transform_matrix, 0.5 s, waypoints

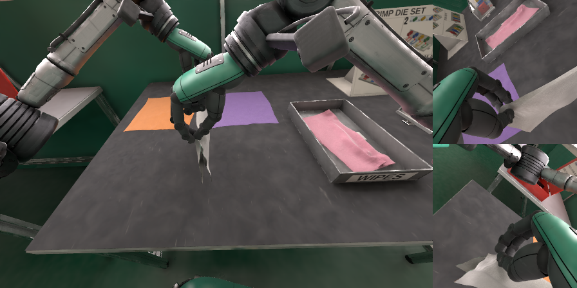R 410 106 161, -3 17 -98, -21 96 18, 0, tips 16 46 121, 23 56 124, 6 54 123, -10 43 56, -22 41 51. L 599 151 160, 0 0 -100, -21 98 0, 0, tips 17 -44 122, 23 -57 124, 6 -55 123, -10 -43 56, -22 -42 51. Base. Head 12 28. Camera 225 21 338, 67 18 -72, 20 -98 -6
right matrix: -0.977 -0.210 -0.034 0.410 -0.213 0.962 0.172 0.106 -0.003 0.175 -0.984 0.161; gripper: 0.000; thumb: 0.016 0.046 0.121; index: 0.023 0.056 0.124; middle: 0.006 0.054 0.123; ring: -0.010 0.043 0.056; little: -0.022 0.041 0.051
left matrix: -0.978 -0.206 0.000 0.599 -0.206 0.978 -0.002 0.151 0.000 -0.002 -1.000 0.160; gripper: 0.000; thumb: 0.017 -0.044 0.122; index: 0.023 -0.057 0.124; middle: 0.006 -0.055 0.123; ring: -0.010 -0.043 0.056; little: -0.022 -0.042 0.051
base: 0.000 0.000 0.000
head: 0.210 0.488

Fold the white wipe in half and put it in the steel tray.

right matrix: -0.977 -0.210 -0.036 0.411 -0.213 0.961 0.174 0.105 -0.002 0.178 -0.984 0.161; thumb: 0.018 0.057 0.116; index: 0.022 0.049 0.121; middle: 0.006 0.049 0.121; little: -0.021 0.041 0.051
left matrix: -0.978 -0.206 -0.001 0.600 -0.206 0.978 0.000 0.150 0.001 0.000 -1.000 0.160; thumb: 0.017 -0.056 0.116; index: 0.022 -0.048 0.121; middle: 0.005 -0.050 0.121; little: -0.021 -0.041 0.051
base: 0.050 -0.131 0.008
